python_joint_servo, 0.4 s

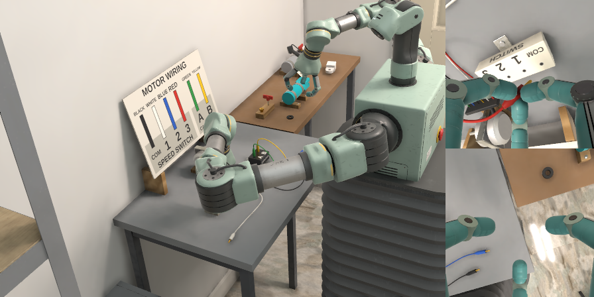R joints 117 64 -112 125 -128 96 -12, 464 -338 191, 33 -10 -94, -70 -69 -17, 60, tips 0 -37 139, 33 19 140, -33 19 139. L joints 81 46 -84 113 -132 94 130, 506 179 94, 21 -16 -96, 0 99 -16, 7, tips 0 10 131, 11 -5 132, -10 -6 132. Torso joints 382. Base. Camera -302 1339 1076, 48 -71 -52, -86 -51 -9
right.servo_j([2.045, 1.121, -1.961, 2.174, -2.234, 1.679, -0.215])
right.gripper.move(0.060)
right.move_thumb(0.000, -0.037, 0.139)
right.move_index(0.033, 0.019, 0.140)
right.move_middle(-0.033, 0.019, 0.139)
left.servo_j([1.414, 0.803, -1.462, 1.966, -2.303, 1.645, 2.262])
left.gripper.move(0.007)
left.move_thumb(0.000, 0.010, 0.131)
left.move_index(0.011, -0.005, 0.132)
left.move_middle(-0.010, -0.006, 0.132)
torso.move(0.382)
base.move(0.000, 0.000, 0.000)

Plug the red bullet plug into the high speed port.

right.servo_j([2.045, 1.121, -1.961, 2.175, -2.234, 1.679, -0.214])
right.gripper.move(0.059)
right.move_middle(-0.033, 0.019, 0.140)
left.servo_j([1.251, 0.702, -1.276, 1.633, -1.907, 1.479, 1.993])
left.gripper.move(0.000)
left.move_thumb(0.000, 0.010, 0.132)
left.move_index(0.005, -0.004, 0.129)
left.move_middle(-0.004, -0.005, 0.128)
